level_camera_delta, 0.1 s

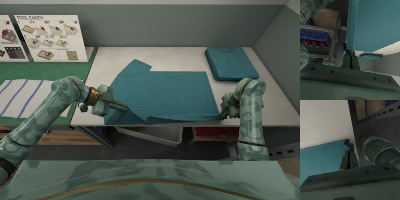R 375 571 264, 0 100 -4, 0 -4 -100, 3. L -112 457 247, 72 69 6, 1 -9 100, 3. Base. Head 0 58. Camera 1445, 0 85 53, 100 0 0

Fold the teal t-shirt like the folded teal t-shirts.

R499499510496501500497 L500499524501499503498 B500500500
